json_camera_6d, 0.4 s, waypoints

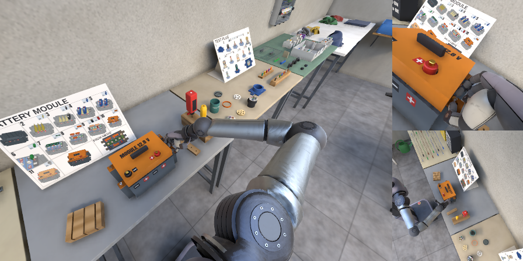R -112 81 654, -32 80 51, -76 -54 38, 8, tips 15 25 91, 15 54 92, 6 37 62, -8 34 55. Base. Head -48 49. Camera 647, 0 -66 -75
{"arm": {"position": [-0.112, 0.081, 0.654], "rotation": [-0.573, 0.262, -0.776, -0.756, -0.536, 0.377], "gripper": 0.008, "thumb": [0.015, 0.025, 0.091], "index": [0.015, 0.054, 0.092], "middle": [0.006, 0.037, 0.062], "ring": [-0.008, 0.034, 0.055]}, "base": [0.000, 0.000, 0.000], "head": [-0.844, 0.847]}

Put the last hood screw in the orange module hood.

{"arm": {"position": [-0.113, 0.080, 0.655], "rotation": [-0.573, 0.262, -0.776, -0.755, -0.537, 0.376], "gripper": 0.000, "thumb": [0.015, 0.030, 0.091], "index": [0.016, 0.048, 0.092], "middle": [0.006, 0.036, 0.062], "ring": [-0.008, 0.034, 0.055]}, "base": [0.000, 0.000, 0.000], "head": [-0.842, 0.845]}
